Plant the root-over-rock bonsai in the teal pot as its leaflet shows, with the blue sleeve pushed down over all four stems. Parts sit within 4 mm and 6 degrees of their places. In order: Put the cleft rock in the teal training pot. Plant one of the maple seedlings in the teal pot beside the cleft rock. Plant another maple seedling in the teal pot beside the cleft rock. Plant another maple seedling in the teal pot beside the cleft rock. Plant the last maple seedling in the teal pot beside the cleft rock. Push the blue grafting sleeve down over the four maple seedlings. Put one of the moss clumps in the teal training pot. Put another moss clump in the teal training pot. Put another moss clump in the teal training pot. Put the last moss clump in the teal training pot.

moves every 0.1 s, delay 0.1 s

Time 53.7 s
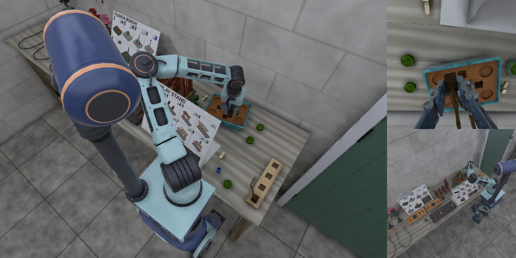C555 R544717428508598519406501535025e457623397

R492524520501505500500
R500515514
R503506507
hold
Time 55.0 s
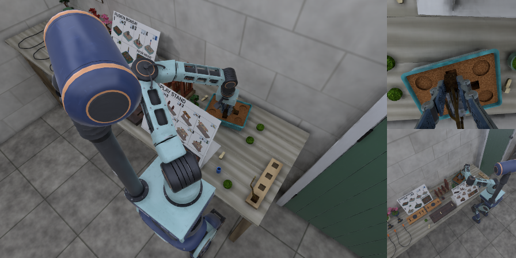C555 R541728437508598518409500541025e455633401

R499505501
R500505500
R500506499
R500506499
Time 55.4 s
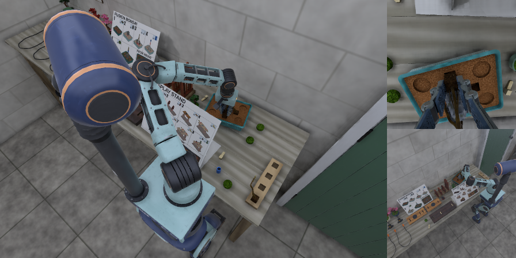C555 R541730437508598517409500541025e455634402

R500506500
R500506500
R500506499
R500505499
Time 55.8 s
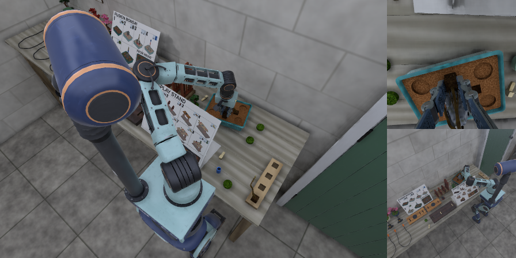C555 R541732437508598518409500541025e455635402

R500506499
R500506499
R500506499
R500506499
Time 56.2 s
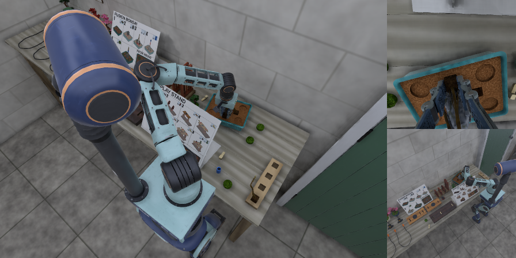C555 R541735437508598518409500541025e455636403

R500506500
R500505499
hold
R500500500500500500500
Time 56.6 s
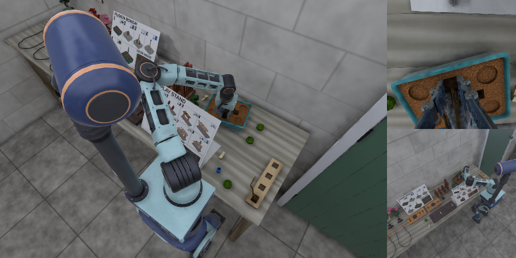C555 R541737437508598518409500541025e456637404

hold
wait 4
R500500500500500500516
hold
hold
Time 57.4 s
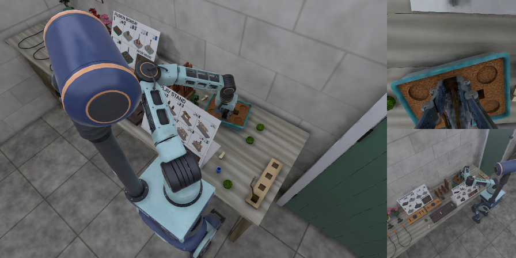C555 R541737437508598518409500541027e456637403

R499501500
hold
hold
R498493496
R497484491
